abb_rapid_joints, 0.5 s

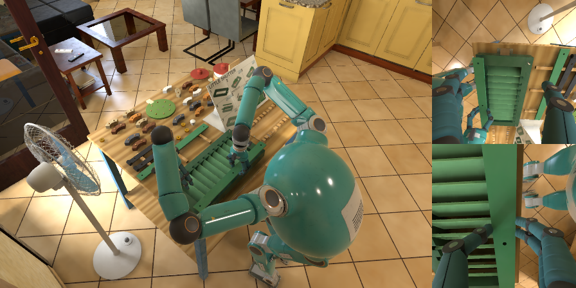R joints 151 38 -91 121 115 -69 -65, 308 45 90, 1 0 -100, -99 10 -1, 34, tips 0 -26 145, 12 25 146, -12 25 146. L joints 150 96 -90 104 -58 105 37, 437 315 244, -2 -10 -99, 99 -11 -1, 126, tips 0 75 145, 12 -74 147, -12 -74 147. Torso joints 337. Base. Camera -60 744 1122, 39 -55 -74, -82 -57 0
T_ROB_R: MoveAbsJ [150.6,37.7,-90.9,121.3,115.3,-69.5,-65.4], vmax, fine, tool0;
T_ROB_R: g_MoveTo 33.8;
T_ROB_R: Set_thumb [0.0,-26.0,144.9];
T_ROB_R: Set_index [11.5,25.0,146.3];
T_ROB_R: Set_middle [-11.5,24.8,146.5];
T_ROB_L: MoveAbsJ [150.5,96.1,-89.9,103.9,-58.0,105.4,37.5], vmax, fine, tool0;
T_ROB_L: g_MoveTo 126.1;
T_ROB_L: Set_thumb [0.0,75.1,145.4];
T_ROB_L: Set_index [11.5,-74.0,146.6];
T_ROB_L: Set_middle [-11.5,-74.0,146.6];
Set_torso [337.0];
Set_base [0.0,0.0,0.0];

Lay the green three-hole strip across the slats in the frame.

T_ROB_R: MoveAbsJ [149.5,37.4,-91.4,121.7,113.4,-67.9,-64.8], vmax, fine, tool0;
T_ROB_R: g_MoveTo 19.0;
T_ROB_R: Set_thumb [0.0,-2.0,135.8];
T_ROB_R: Set_index [11.5,5.2,139.9];
T_ROB_R: Set_middle [-11.5,4.8,139.5];
Set_base [0.1,0.0,0.0];
